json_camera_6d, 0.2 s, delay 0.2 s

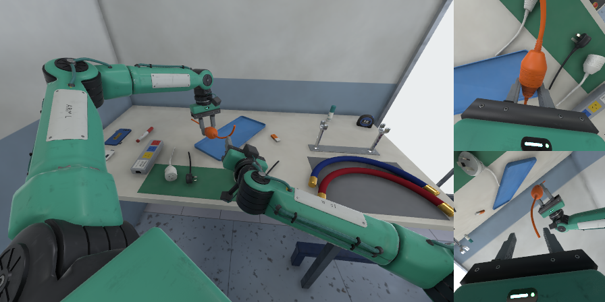R 35 -19 568, -12 -51 85, -89 -32 -32, 59. L -78 -85 784, 8 85 51, -89 30 -35, 34. Camera 538, 0 -79 -62
{"right": {"position": [0.035, -0.019, 0.568], "rotation": [-0.437, 0.796, 0.418, -0.891, -0.322, -0.320], "gripper": 0.059}, "left": {"position": [-0.078, -0.085, 0.784], "rotation": [0.449, 0.428, -0.784, -0.890, 0.296, -0.348], "gripper": 0.034}}

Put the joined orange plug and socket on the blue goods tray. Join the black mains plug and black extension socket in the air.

{"right": {"position": [0.057, 0.007, 0.590], "rotation": [-0.435, 0.887, 0.155, -0.894, -0.404, -0.194], "gripper": 0.059}, "left": {"position": [-0.094, -0.079, 0.871], "rotation": [0.353, 0.650, -0.673, -0.935, 0.218, -0.280], "gripper": 0.000}}
